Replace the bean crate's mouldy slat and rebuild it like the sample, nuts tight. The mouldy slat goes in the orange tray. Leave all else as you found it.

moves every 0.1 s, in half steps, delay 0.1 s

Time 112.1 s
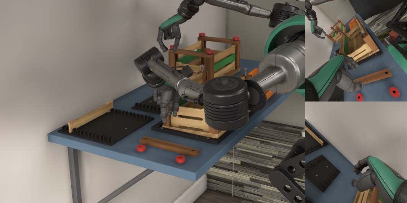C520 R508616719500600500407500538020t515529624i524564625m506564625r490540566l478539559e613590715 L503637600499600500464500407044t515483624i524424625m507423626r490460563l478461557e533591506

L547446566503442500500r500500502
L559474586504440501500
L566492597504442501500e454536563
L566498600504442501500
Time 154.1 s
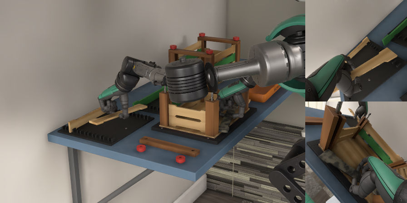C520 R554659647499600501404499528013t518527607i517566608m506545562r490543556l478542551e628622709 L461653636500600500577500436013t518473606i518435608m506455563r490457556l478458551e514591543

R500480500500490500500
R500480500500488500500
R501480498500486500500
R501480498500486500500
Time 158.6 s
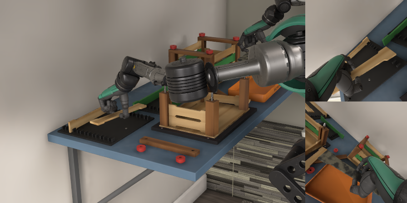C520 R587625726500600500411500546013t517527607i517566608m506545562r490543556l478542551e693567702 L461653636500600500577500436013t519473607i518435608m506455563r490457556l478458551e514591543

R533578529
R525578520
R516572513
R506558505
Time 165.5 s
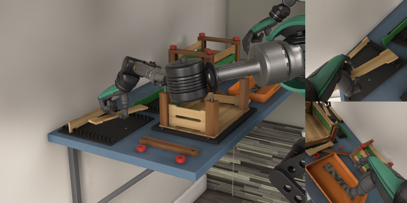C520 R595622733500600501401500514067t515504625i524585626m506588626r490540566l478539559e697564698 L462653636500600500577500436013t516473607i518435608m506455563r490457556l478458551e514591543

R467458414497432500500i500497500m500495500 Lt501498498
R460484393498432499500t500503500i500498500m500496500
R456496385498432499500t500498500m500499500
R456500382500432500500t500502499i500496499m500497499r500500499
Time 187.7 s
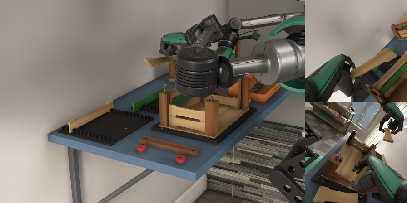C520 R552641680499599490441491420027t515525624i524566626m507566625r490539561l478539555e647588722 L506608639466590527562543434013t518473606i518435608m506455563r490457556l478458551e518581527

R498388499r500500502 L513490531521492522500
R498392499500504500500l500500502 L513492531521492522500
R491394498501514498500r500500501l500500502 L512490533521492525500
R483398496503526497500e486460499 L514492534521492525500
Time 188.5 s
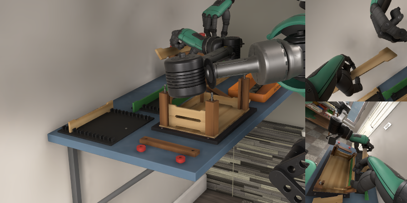C520 R548596678499600494421495439027t515526624i524568626m507567625r490540566l479539559e642573722 L510603654435561545546579461013t518473606i518435608m506455563r490457556l478458551e513590547

R465446492505550494500e466454488 L511492534521492522500
R462454493506550492500e459450485 L512492533521492522500
R459466493505550491500e454452481 L510494526516494518500
R457478493502550488500 L508496519511496514500
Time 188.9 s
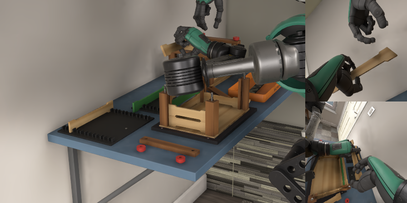C520 R540585677502600498404501470027t515526624i524568626m507567625r490540566l478539560e635564720 L512601662424542549534591476013t518473606i518435608m506455563r490457556l478458551e513593560

R454488494500550487500 L504498511507498508500
R451500494500548484500
R447506496497546482500
R447510496497546482500 L500498497
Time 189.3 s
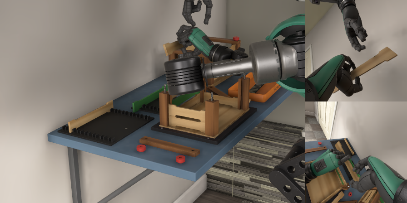C520 R531582676510599496401511506027t515526624i524568626m507567625r490540566l478539560e623556715 L513600664420534550529594482013t518473606i518435608m506455563r490457556l478458551e514595564

R450512495497546482500
R453512495497544485500e443478456
R461510497497536487500
R473506499499526492500
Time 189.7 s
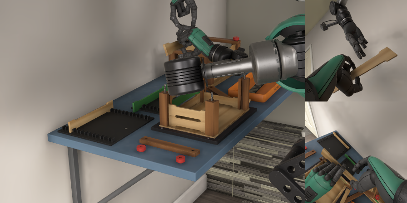C520 R521584675521597487410524537027t515526624i524568626m507567625r490540566l478539560e609552706 L513600664420534550529594482013t518473606i518435608m506455563r490457556l478458551e514595564

R487502500499512494500
hold
hold
R504508498500502503500t500503500i500495499m500497500
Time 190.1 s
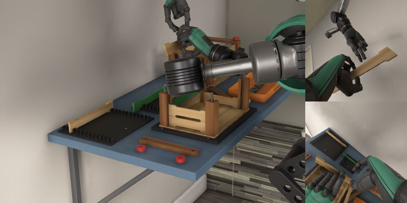C520 R517585674524596483417529547027t515526624i524568626m507567625r490540566l478539560e604551702 L513600664420534550529594482013t518473606i518435608m506455563r490457556l478458551e514595564

R509520495502504501500t500505500i500493499m500495500
R512534494t500505500
R512540494t500505500i500495500m500495500
R511538493t500505500i500496500m500495500
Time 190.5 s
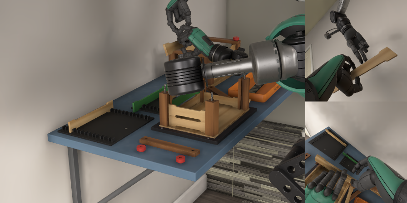C520 R518589674523596484417528548018t515530624i524562625m507563625r490540566l478539560e605552704 L513600664420534550529594482013t518473606i518435608m506455563r490457556l478458551e514595564

R508530493t500504500i500496500m500495500
R505520497t500505500i500496500m500495500
R504510498t500505500i500496500m500495500
R501504498t500505500i500496500m500495500
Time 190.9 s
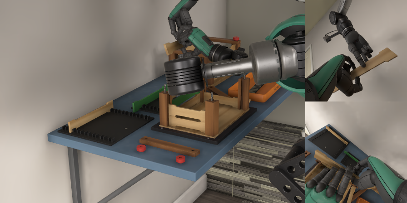C520 R520596673523596484417528548007t515535624i524557625m507557625r490540566l478539560e606555706 L513600664420534550529594482013t518473606i518435608m506455563r490457556l478458551e514595564

Rt500500499i500495500m500499500
Rt501507497i499498499m499497498l500500499
Rt502514495i498496498m499494497r500500497l501500497
Rt502520493i498494497m499492496
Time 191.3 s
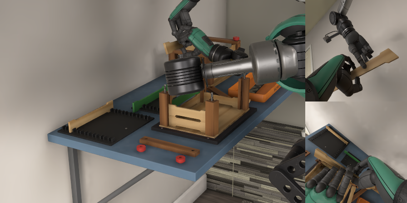C520 R520597672523596484417528548005t515535625i524554626m507555626r490540566l478539560e606555706 L513600664420534550529594481013t517473606i518435607m506455563r490457556l478458551e514595564

Rt502518494r500500497
Ri499493497r500500497l501500498
Rr500500497l501500498
Rr500500497l500500498
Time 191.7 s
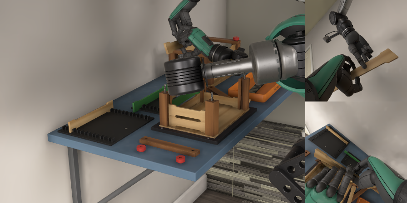C520 R520597672523596484417528548002t515538624i524555625m506555626r490540563l479539556e606555706 L513600664420534550529594481013t517473606i518435607m506455563r490457556l478458551e514595564

Rr500500497l500500498
Lt500498499i500504499
Rr500501497l500501498 Lt500499500i500501500
Lt500501500i500499500
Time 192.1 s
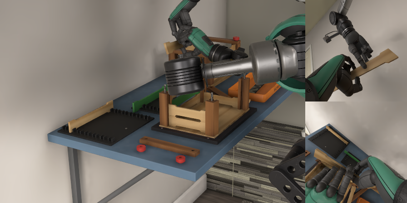C520 R520597672523596484417528548002t515538624i524555625m506555626r491540559l479539554e606555706 L513600664420534550529594481013t517473606i518435608m506455563r490457556l478458551e514595564

Lt500502500
Ri498492497r499501499l500501499 Lt500503499i500499499
Lt500503500i500498500
Lt499506500i499494500m500500502r500501501l500501501
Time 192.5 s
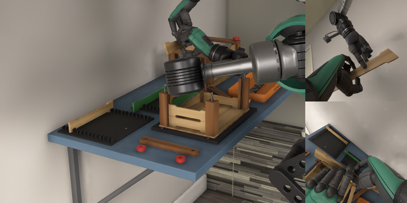C520 R520597672523596484417528548002t515538624i524555625m506555626r490541557l479540552e606555706 L513600664420534550529594482016t517475607i518433608m506455563r490457556l478458551e514595564

Rr500502499l500501499 Lt498510502i498489500m500501506r500500503l500501504
Li498490501m500500506r500501504l500501503
Lm500500506r500501503l501501505
Lm500500506r500503504l501501504
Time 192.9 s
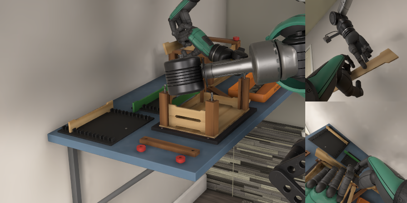C520 R520597672523596484417528548002t515538624i524555625m506555626r490542556l478542551e606555706 L513600664420534550529594482027t516483607i517425608m506456567r490457558l478459553e514595564

Lr500502504l501501504
hold
Lr500500502
Lr500500502l500500501
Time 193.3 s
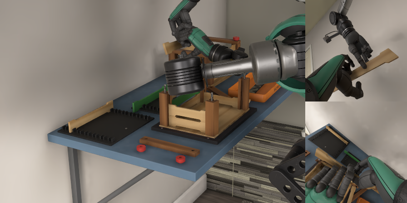C520 R520597672523596484417528548002t515538624i524555625m506555626r490543556l478542551e606555706 L513600664420534550529594482032t515486608i516421609m506456574r490460564l479461559e514595564

Lr500500502
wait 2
R499500502
R487504510 L505496497
R476510520 L513494493
R486512543e505508507 L515494491
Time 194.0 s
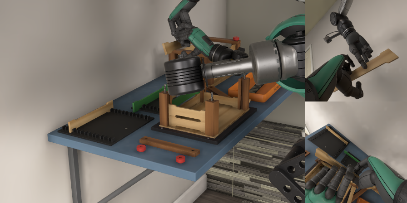C520 R519597673523596484417528548002t515538624i524555625m506555626r490543556l478542551e606555706 L514600664420534550529594482032t515486608i516421609m506456574r490460566l478461560e514595564

R506510566e525508520 L513494493
R530504584e548508533 L509496495
R546504589e561512539
R553498587
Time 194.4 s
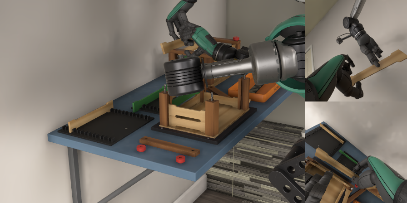C520 R520599686523596484417528548002t515538624i524555625m506555626r490543556l478542551e610558709 L516599662420534550529594481032t515486608i516421609m506456574r490460566l478461560e514595564

R556500584499498502500
R561500577500496503500
R569504571503492505500
R578504563504488508500t501516494m499491495e595518525
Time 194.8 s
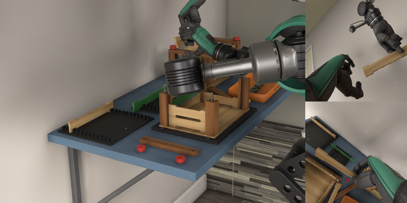C520 R531599703522596484416527547002t515538624i524555625m506555626r490543556l478542551e625561717 L516599662420534550529594482032t515486608i516421609m506456574r490460566l478461560e514595564

R585504553505484509500
R593504541506482512500
R599508531506478512500
R598506525506476515500
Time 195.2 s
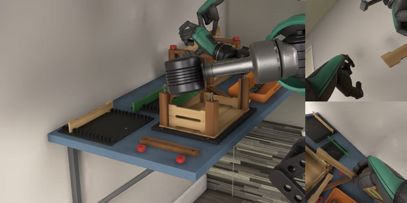C520 R549601715516598490410519539002t515538624i524555625m505555625r490543556l478542551e646567721 L516599662420534550529594482032t515486608i516421609m506456574r490460566l478461560e514594564

R598506522507476516500
R597508519506476515500
R590506516504478514500
R570506515504482511500
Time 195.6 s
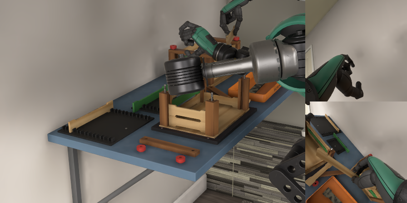C520 R569602720506600497403506523002t515538624i524555625m505555625r490543556l478542551e672576717 L516599662420534550529594482032t515486608i516421609m506456574r490460566l478461560e514595564

R548504511504488508500
R525502504
R509500502500498500500
hold
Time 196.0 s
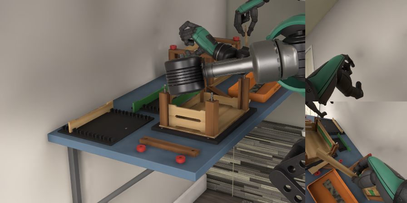C520 R580603723499600500401499514002t515538624i524555625m505555625r490543556l478542551e684581711 L516599662420534550529594482032t515486608i516421609m506456574r490460566l478461560e514595564

hold
hold
Lt501502504i500496506m500500505
Lt503508511i502488513m499495523
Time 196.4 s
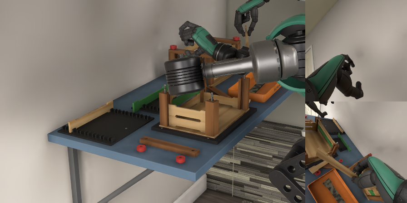C520 R580604723500600500401500514002t515538624i524555625m505555625r490543556l478542551e684581711 L516599662420534550529594482032t515486608i516421609m506456574r490460566l478461560e514595564

Lt503517515i503479515m499477543
Lt499521511i505479509m500446544
Lt499517504i506490503m501444527
Lt498510500i505495500m502463508
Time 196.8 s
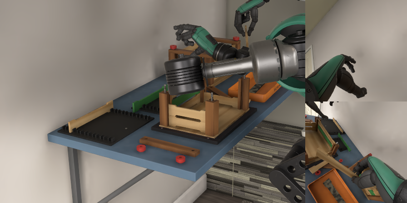C520 R580604723500600500401500514002t515538624i524555625m505555625r490543556l478542551e684581711 L516599662420534550529594482081t517505624i519397625m505422623r490460566l478461560e514595564

Ri498491496m500492496 Lt499505499m501483500
hold
Rt500515494
Rr500498501
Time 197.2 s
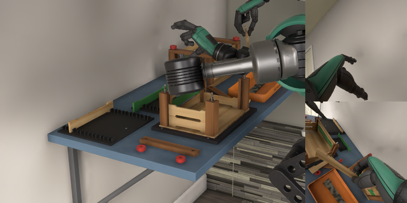C520 R580604723500600500401500514002t515538624i523555625m506555625r490543556l478542551e684581711 L516599662420534550529594482096t515512623i523396625m506394625r490460566l478461560e514595564

hold
Rt501516495
Rr500498501
hold
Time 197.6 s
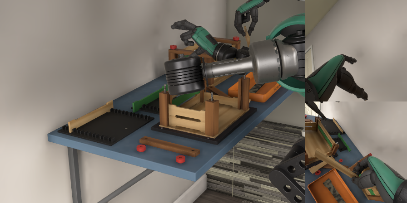C520 R580604723500600500401500514002t514537624i523554625m506555625r490541557l478542551e684581711 L516599662420534550529594482096t515513623i523396625m506394625r490460566l478461560e514595564

Rr500498501
hold
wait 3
L478504498495500493500t500495501i500505500m500506500
L457508496490500484500t500489501i500511500m500511500
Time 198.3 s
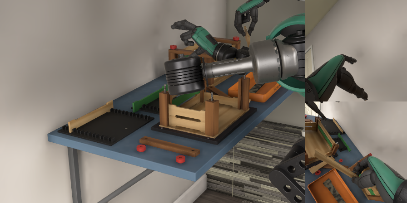C520 R580604723500600500401500514002t514537624i523554625m506555625r490539558l478542551e684581711 L516599662420534550529594482096t515513623i523396625m506394625r490460566l478461560e514595564

L431514493484500475500t500487501i500510500m500512500
L417518492481500469500t499486500i501506499m500512500e495480449
L409520491480500468500t499487500i501507499m500512500e496474451
L409520491480500468500t500487500i500511500m500512500e500476456
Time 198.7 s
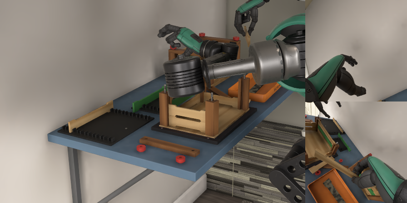C520 R580603723500600500401500514002t514537624i523554625m506555625r490539558l478542551e684582711 L503603661427552545544586472076t515499624i523408626m506407625r490460566l478461560e513592555

L408520490479500465500t500486500i500511500m500512500e502476463
L408522490479500465500t500488500i500512500m500512500e501476473
L407522491479500465500t500490500i500512500m500512500e500478484
L405522493478500467500t500491500i500512500m500512500e498478496
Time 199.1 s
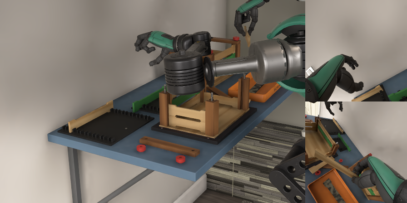C520 R581603723500600500401500514002t514537624i523554625m506555625r490539558l478542551e684582711 L485608659442574535563568461047t515483624i524420626m506422625r490460566l478461560e513587548

L407522494478502467500t500492500m500505500e498480506
L407522494478502467500t500498500i500506500m500505500e498480519
L408522493479500465500t500497500e498482532
L408528493480500468500t500498499m500503499e496486546
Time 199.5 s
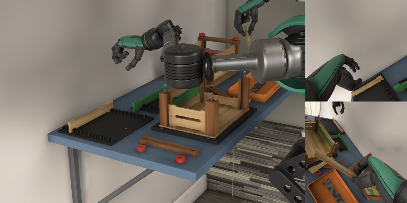C520 R580603723500600500401500514002t514537624i523554625m506555625r490539558l478542551e684582711 L466614657463590523576543452026t515474624i524432626m506432625r490460566l478461560e512583549

L413538494481500469500t501493499i500504499m500504499r500499498l501500498
L418550496481500472500t500499500i500501500m500501500r500500501l501500500
L432562499485500477500t500497500i500503500m500502500r500500499l500500499
L448576501490500484500t500502501i500499501m500498501r500500501l500500501
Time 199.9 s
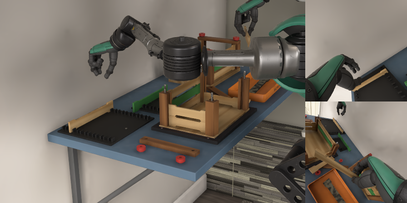C520 R580604723500600500401500514002t514537624i523554625m506555625r490539558l478542551e684582711 L448622655485598510584518448018t515470624i524436625m506436625r490460565l479461559e512582560

L465586502493500492500i500499500
L479588504495500496500r500500501
L489578504t500501500
L495560503
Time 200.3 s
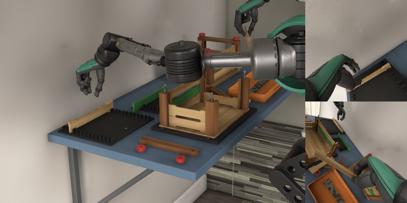C520 R580604723500600500401500514002t514537624i523554625m506555625r490539558l478542551e684582711 L440639655493600504585508448021t515471625i524435626m506435626r490460566l479461559e514588571

L499534502
hold
hold
hold
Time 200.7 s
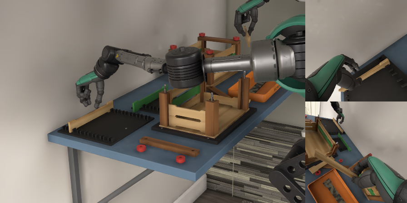C520 R580604723500600500401500514002t514537624i523554625m506555625r490539558l478542551e684582711 L439647655493600504585508447022t515472624i524435625m506435626r490460566l479461560e515592573

L500514497t500495500i500505500m500506500
L498530496e502506501
L499538494t500495500i500506500m500506500
L500532497t500495500i500506500m500506500
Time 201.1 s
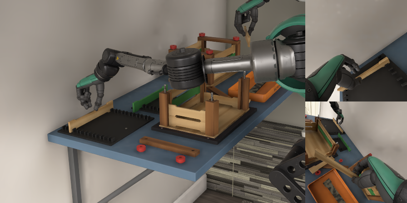C520 R580604723500600500401500514002t514537624i523554625m506555625r490539558l478542551e684582711 L439650655493600504585508447015t515469624i524438626m506439626r490460566l479461560e515593574

L501520498t500496500i500506500m500506500
Lt500495500i500506500m500506500
Lt500499500i500506500m500501500
Lt500495498i499502499m500503498
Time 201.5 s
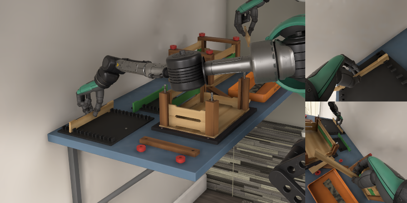C520 R580604723500600500401500514002t514537624i523554625m506555625r490539558l478542551e684582711 L439654654493600504585508447005t515465625i524444626m506445626r490460566l479461560e515594574

Lt501490497i498504498m499505497r500500498l500500498
Lt501484494i498506496m499507496r500500497
Ll501500497
Lt502485495i499508497m500508497r500500497
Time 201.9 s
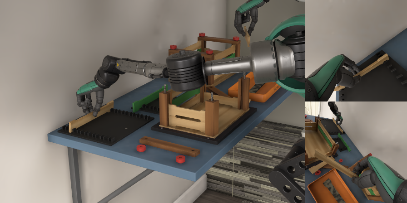C520 R580604723500600500401500514002t514537624i523554625m506555625r490539558l478542551e684582711 L439655654493600504585508447003t515464624i523445626m506445625r490460564l479461558e515595574

Lr500501498l501499498
Lr500501498
Lm499508496r500501498
Lm499507497r500501498
hold
Lr500501498
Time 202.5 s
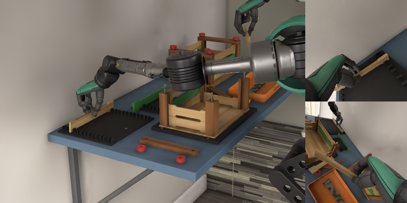C520 R580604723500600500401500514002t514537624i523554625m506555625r490539558l478542551e684582711 L439655654493600504585508447003t515463624i524445626m506446626r491461560l479460555e515594574

hold
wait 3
L501480498
L501458498
L501432498
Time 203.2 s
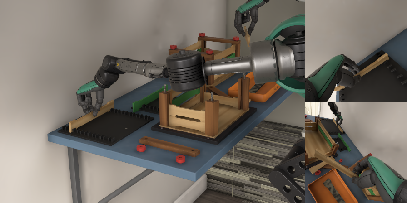C520 R580604723500600500401500514002t514537624i523554625m506555625r490539558l478542551e684582711 L439654654493600504585508447003t515463624i524445626m507445626r491462559l479460555e515594574

L501414498
L500398500
L501392498e497450495
L507392498e498448493
